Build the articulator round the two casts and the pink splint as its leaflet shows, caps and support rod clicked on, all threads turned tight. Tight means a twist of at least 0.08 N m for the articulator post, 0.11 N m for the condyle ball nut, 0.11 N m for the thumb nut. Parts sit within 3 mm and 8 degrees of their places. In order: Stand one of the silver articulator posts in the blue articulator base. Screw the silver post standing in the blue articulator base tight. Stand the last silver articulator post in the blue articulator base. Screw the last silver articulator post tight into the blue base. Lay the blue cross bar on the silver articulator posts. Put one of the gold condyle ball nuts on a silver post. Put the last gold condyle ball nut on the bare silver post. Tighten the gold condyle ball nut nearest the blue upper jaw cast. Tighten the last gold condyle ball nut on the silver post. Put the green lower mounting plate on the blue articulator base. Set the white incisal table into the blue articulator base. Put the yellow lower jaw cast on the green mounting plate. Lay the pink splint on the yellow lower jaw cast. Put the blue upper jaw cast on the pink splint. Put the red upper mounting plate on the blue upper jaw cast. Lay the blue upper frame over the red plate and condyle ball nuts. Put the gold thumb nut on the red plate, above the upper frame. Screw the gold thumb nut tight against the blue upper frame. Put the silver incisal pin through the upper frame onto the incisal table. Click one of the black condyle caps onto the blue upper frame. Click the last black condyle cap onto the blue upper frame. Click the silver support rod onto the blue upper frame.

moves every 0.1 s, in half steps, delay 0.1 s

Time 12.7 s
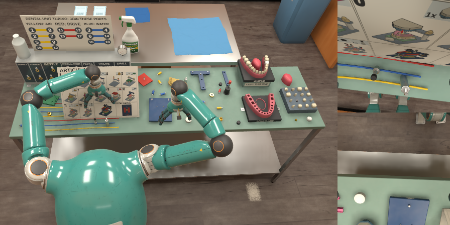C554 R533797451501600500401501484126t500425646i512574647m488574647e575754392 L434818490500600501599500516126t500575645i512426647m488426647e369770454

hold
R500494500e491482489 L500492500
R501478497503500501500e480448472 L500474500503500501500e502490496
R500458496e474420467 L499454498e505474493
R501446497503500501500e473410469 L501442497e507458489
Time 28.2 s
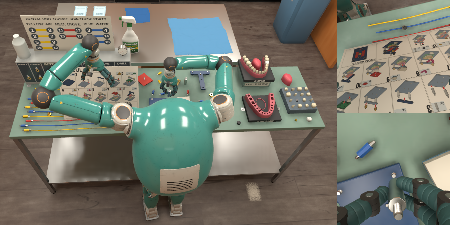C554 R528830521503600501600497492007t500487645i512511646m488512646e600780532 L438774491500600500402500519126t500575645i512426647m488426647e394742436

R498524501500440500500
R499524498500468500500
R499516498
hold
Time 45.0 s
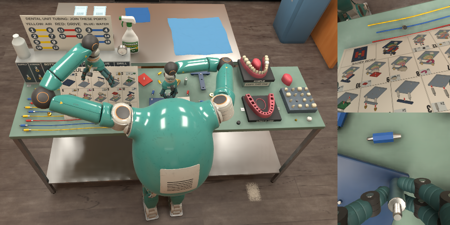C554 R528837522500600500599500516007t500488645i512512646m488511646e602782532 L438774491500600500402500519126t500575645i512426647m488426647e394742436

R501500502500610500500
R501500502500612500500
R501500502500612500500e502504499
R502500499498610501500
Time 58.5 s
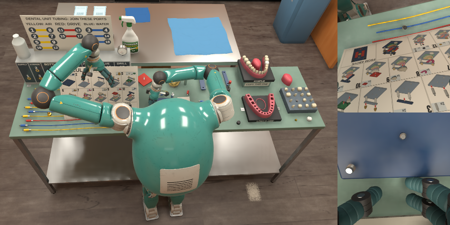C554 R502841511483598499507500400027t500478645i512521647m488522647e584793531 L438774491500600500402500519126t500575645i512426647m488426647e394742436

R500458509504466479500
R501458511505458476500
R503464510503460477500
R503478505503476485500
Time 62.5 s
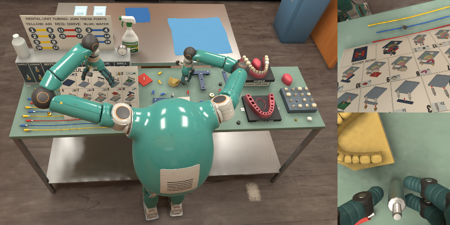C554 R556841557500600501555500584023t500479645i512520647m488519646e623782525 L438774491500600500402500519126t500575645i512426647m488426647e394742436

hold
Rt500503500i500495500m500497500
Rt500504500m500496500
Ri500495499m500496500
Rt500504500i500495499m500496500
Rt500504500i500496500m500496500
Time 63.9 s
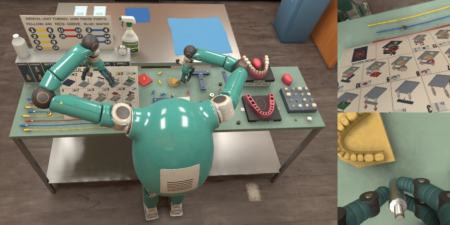C554 R553833554500600501554500584007t500488644i512511646m488512646e622779525 L438774491500600500402500519126t500575645i512426647m488426647e394742436

R430456438500496500500
R412484423t500510496i500492497m500491497
R406500416497496499500t500508497i500494497m500493497e425502527
R404498417499496498500
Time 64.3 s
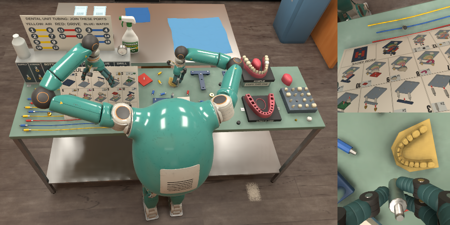C554 R537829540500600500552500585007t500487644i512511646m488512646e610778530 L438774491500600499402500519126t500575645i512426647m488426647e394742436

R407498417500496500500
R410500420500496500500
R429502437498496501500
R449500455
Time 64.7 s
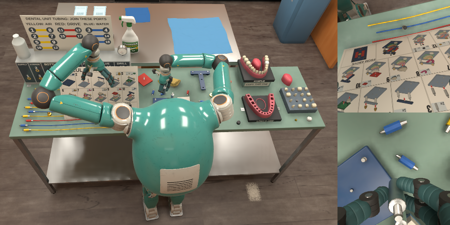C554 R518829524501600501549499587008t500487644i512511646m488512646e591779534 L437774491500600500402500519126t500575645i512426647m488426647e394742436

R474500475
hold
R499500498
hold
R498500501500494500500
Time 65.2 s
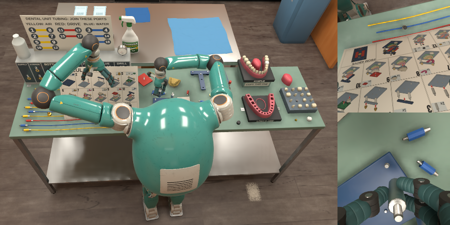C554 R515829521500600500549500587008t500487644i512511646m488512646e587779534 L438774491500600500402500519126t500575645i512426647m488426647e394742436

R496502500503462501500
R493504500503430501500
R490504499502414499500
R488504500502412499500t500510496i500492497m500491497
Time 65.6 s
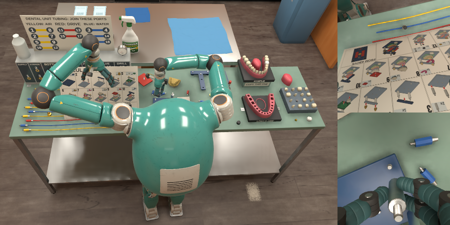C554 R513830521500600501508499600008t500487644i512511646m488512646e586779534 L438774491500600500402500519126t500575645i512426647m488426647e394742436

R490506499503412501500t500511495i500491496m500490496
R491506500503412501500t500513495i500490496m500489496
R491506500503412501500
R493508500503416501500
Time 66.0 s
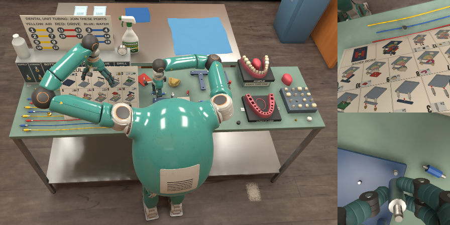C554 R511831521499600503453497588007t500488644i512511645m488512646e585778534 L438774491500600500402500519126t500575645i512426647m488426647e394742436

R493514500502438499500
R495516499502466499500
R495512499500486500500
hold
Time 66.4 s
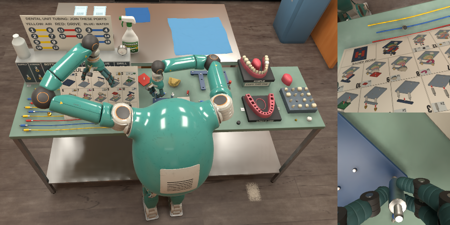C554 R510834521498600503423496563007t500488644i512511646m488512646e584779534 L438774491500600500402500519126t500575645i512426647m488426647e394742436

hold
R503500501
hold
R502502499502500499500
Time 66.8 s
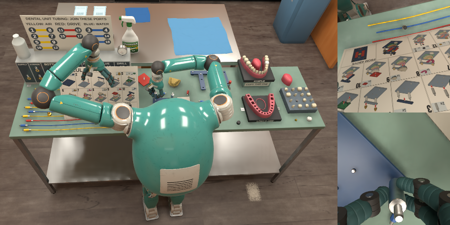C554 R510834521498600503423496563007t500488644i512511646m488512646e584779534 L438774491500600500402500519126t500575645i512426647m488426647e394742436

hold
hold
hold
R500504500
R500508500
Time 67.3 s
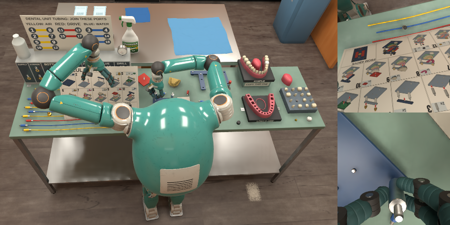C554 R510835521498600504423496563007t500488644i512511646m488512646e584779534 L438774491500600500402500519126t500575645i512426647m488426647e394742436

R502512499
R502510499
R500506500
R500502500
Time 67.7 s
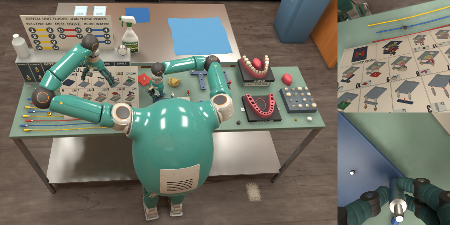C554 R510837521498600504423496563007t500488644i512511646m488513646e584780534 L438774491500600500402500519126t500575645i512426647m488426647e394742436

hold
hold
R500502500500522500500
R497502499497550499500
R497502499497578499500m500488495
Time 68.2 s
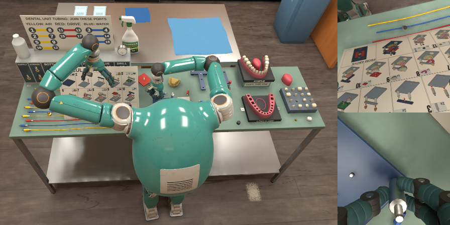C554 R510837521499600503440497580007t500488644i512511646m488513646e583781534 L438774491500600500402500519126t500575645i512426647m488426647e394742436

R497502499497598499500
R497502499498608501500
R497500502497610502500
R497500502497610502500
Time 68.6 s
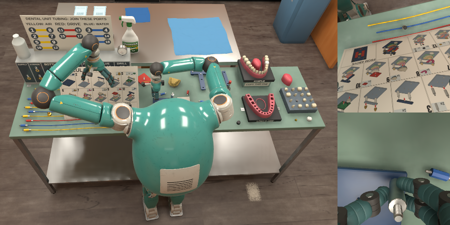C554 R509837521500600501504499600007t500488645i512511646m488512646e582783533 L438774491500600500402500519126t500575645i512426647m488426647e394742436

R498500501498612501500
R498500501498610501500
R498502501500608500500
R498502501500608500500
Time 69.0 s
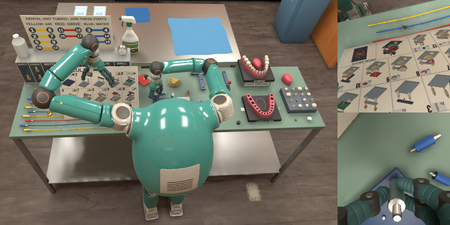C554 R509837521500600500575500566007t500488645i512511646m488512646e582785533 L438774491500600500402500519126t500575645i512426647m488426647e394742436

R498500501500610500500
R498500501500610500500e500520496
R498502501500610500500
R501502502500608500500e503494501
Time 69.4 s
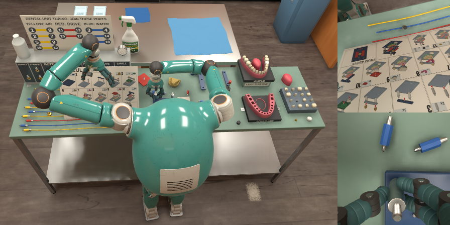C554 R509837522500600500598500480007t500488645i512511646m488512646e581789532 L438774491500600500402500519126t500575645i512426647m488426647e394742436

R501500502500608500500
R501500502500610500500
R500500500501610502500
R500502500501610502500
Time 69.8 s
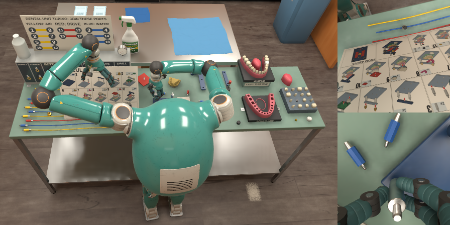C554 R509837522500600501554501416007t500488645i512511646m488512646e582789532 L438774491500600500402500519126t500575645i512426647m488426647e394742436

R500500500500610500500e503492501
R500500500498610501500e503480505
R500502500500610500500
R502500499500610500500
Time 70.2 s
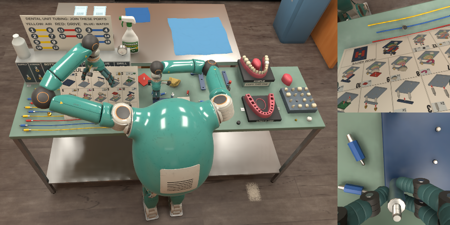C554 R510837522500600501486501401007t500488645i512511645m488512646e583788532 L438774491500600499402500519126t500575645i512426647m488426647e394742436

R499500498500610500500
R499502498500608500500
R499500498500602500500
R499500498499566503500
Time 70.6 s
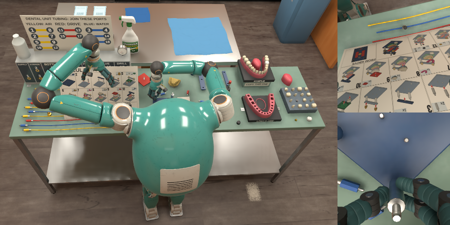C554 R510837522500600500420501441007t500487645i512510645m488512646e582791532 L438774491500600500402500519126t500575645i512426647m488426647e394742436

hold
R498500501500504500500
hold
hold
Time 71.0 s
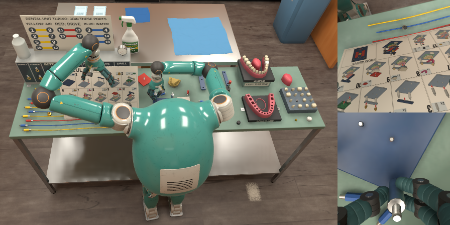C554 R510837522500600500413500450007t500487645i512510645m488512646e583792532 L438774491500600500402500519126t500575645i512426647m488426647e394742436

Rt500510496i500493498m500492497
R498500501500496500500t500503499i500498499m500497499
R498498501500490500500t500499500i500501500m500501500
R498498501500478500500t500498500i500502500m500502500
R499500503500444500500t500497500i500503500m500504500
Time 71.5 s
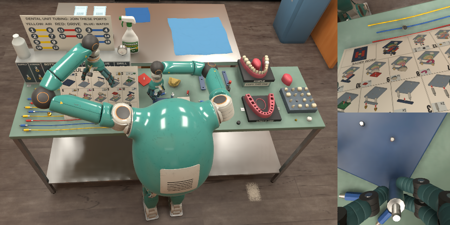C554 R510837522500600500416500446010t500485645i512512646m488513646e582791532 L438774491500600500402500519126t500575645i512426647m488426647e394742436

R499500503500410500500m500503500
R498500501500394500500m500502500
R498500501500392500500
R498500501500390500500i500501500
